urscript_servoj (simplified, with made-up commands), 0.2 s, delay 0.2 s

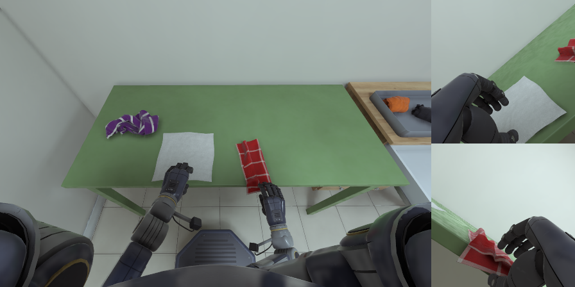R joints 75 -38 -1 82 97 -86 -136, 320 -188 811, 81 10 -57, 57 7 82, 39, tips 15 19 124, 21 74 126, 4 74 125, -13 75 122, -28 77 109. L joints -15 -43 -9 124 -33 -20 30, 339 103 903, 46 -10 -88, -87 18 -47, 39, tips 15 -20 124, 21 -74 126, 4 -74 126, -12 -74 121, -28 -76 109. Torso joints 642. Base. Head 0 56. Camera 102 1 1491, 56 0 -83, 0 -100 0
right: servoj([1.3173, -0.6607, -0.0110, 1.4337, 1.6908, -1.4957, -2.3749])
right: rq_move(150)
right: set_thumb([0.015, 0.019, 0.124])
right: set_index([0.021, 0.074, 0.126])
right: set_middle([0.004, 0.074, 0.125])
right: set_ring([-0.013, 0.075, 0.122])
right: set_little([-0.028, 0.077, 0.109])
left: servoj([-0.2566, -0.7449, -0.1492, 2.1729, -0.5768, -0.3452, 0.5286])
left: rq_move(152)
left: set_thumb([0.015, -0.020, 0.124])
left: set_index([0.021, -0.074, 0.126])
left: set_middle([0.004, -0.074, 0.126])
left: set_ring([-0.012, -0.074, 0.121])
left: set_little([-0.028, -0.076, 0.109])
set_torso([0.642])
set_base([0.000, 0.000, 0.0000])
set_head([-0.0009, 0.9780])

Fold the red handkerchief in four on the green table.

right: servoj([1.3496, -0.6112, -0.1034, 1.3476, 1.6920, -1.4321, -2.4190])
set_base([0.000, 0.000, -0.0003])
